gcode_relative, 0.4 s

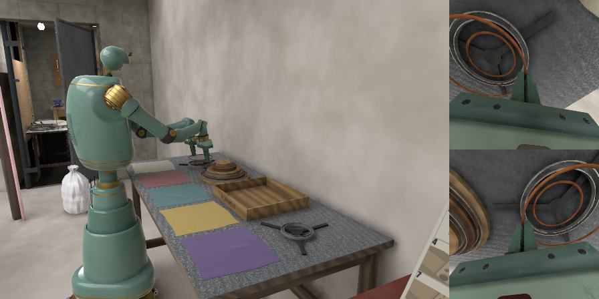R 581 -73 62, 18 3 -98, -18 98 -1, 4. L 553 77 62, 18 3 -98, -19 98 0, 4. Base. Camera -210 -1797 540, 46 86 -22, 88 -47 -1

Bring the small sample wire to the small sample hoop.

T1 G91 G1 X-0.2 Y-0.1 Z-24.0 A0.0 B0.0 C0.0 S0.4
T2 G91 G1 X-0.4 Y0.7 Z-24.4 A0.0 B0.0 C0.0 S0.4
